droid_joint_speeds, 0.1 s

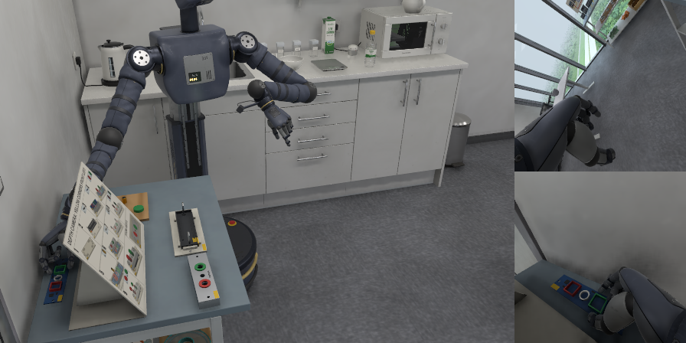R joints 33 34 7 43 -8 -41 94, 626 -679 16, 62 -4 -79, -7 -100 0, 25, tips 15 19 124, 15 74 125, 6 43 74, -10 40 66, -21 39 60. L joints 38 44 -59 137 14 -112 57, 419 209 135, 0 34 -94, -100 -3 -1, 43, tips 15 -7 124, 15 -86 125, 6 -43 75, -10 -40 66, -21 -39 60. Torso joints 745. Base. Camera 1846 -662 897, -78 41 -48, 48 88 -2

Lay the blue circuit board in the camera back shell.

[0.03, 0.00, -0.01, -0.05, -0.02, 0.02, 0.00, 0.74, 0.000, 0.000, 0.000, 0.000, 0.000, 0.000, 0.000, 0.000, 0.000, 0.000, 0.000, 0.000, 0.000, 0.000, 0.000, 0.00, 0.00, 0.00, -0.02, 0.01, 0.01, -0.01, 0.56, 0.000, 0.000, 0.000, 0.000, 0.000, 0.000, 0.000, 0.000, 0.000, 0.000, 0.000, 0.000, 0.000, 0.000, 0.000, 0.000, 0.000, 0.000, 0.00]
